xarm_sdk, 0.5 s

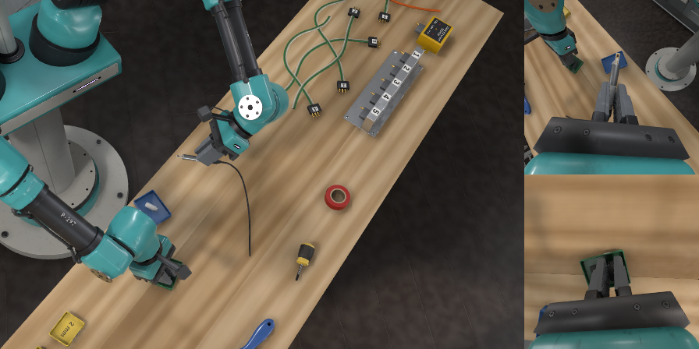R 746 -50 23, 38 18 -91, 45 -89 1, 11. L 615 152 174, -14 -72 -68, -83 45 -31, 11. Camera 1124 -345 1451, -27 39 -88, 64 76 14
right.set_servo_cartesian([745.7, -50.0, 23.2, 179.6, -24.8, 26.7])
right.set_gripper_position(100)
left.set_servo_cartesian([614.9, 151.9, 174.0, -155.4, -41.6, -135.5])
left.set_gripper_position(96)

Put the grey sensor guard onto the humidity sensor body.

right.set_servo_cartesian([709.4, -76.6, 82.3, 167.5, -16.6, 36.7])
right.set_gripper_position(2)
left.set_servo_cartesian([615.0, 152.2, 174.0, -155.4, -41.6, -135.5])
left.set_gripper_position(0)
